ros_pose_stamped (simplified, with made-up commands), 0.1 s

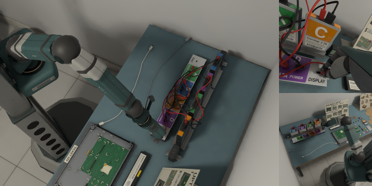R 369 -543 57, 21 18 -96, 10 -98 -16, 0, tips 1 41 123, 18 46 124, 6 45 63. Base. Camera 95 -951 1431, 20 40 -89, 82 -57 -7
pose: {position: {x: 0.3688, y: -0.5433, z: 0.0574}, orientation: {x: -0.989, y: -0.042, z: -0.109, w: 0.086}}
gripper: {position: 0.0000}
thumb: {thumb_x: 0.0014, thumb_y: 0.0415, thumb_z: 0.1233}
index: {index_x: 0.0178, index_y: 0.0463, index_z: 0.1240}
middle: {middle_x: 0.0065, middle_y: 0.0453, middle_z: 0.0629}
base: {forward: 0.0000, left: 0.0000, turn_left: 0.000}

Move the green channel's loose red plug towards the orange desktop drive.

pose: {position: {x: 0.3702, y: -0.5415, z: 0.0593}, orientation: {x: -0.989, y: -0.043, z: -0.110, w: 0.087}}
thumb: {thumb_x: 0.0160, thumb_y: 0.0557, thumb_z: 0.1204}
index: {index_x: 0.0198, index_y: 0.0352, index_z: 0.1195}
middle: {middle_x: 0.0065, middle_y: 0.0452, middle_z: 0.0631}
base: {forward: -0.0001, left: 0.0000, turn_left: 0.000}
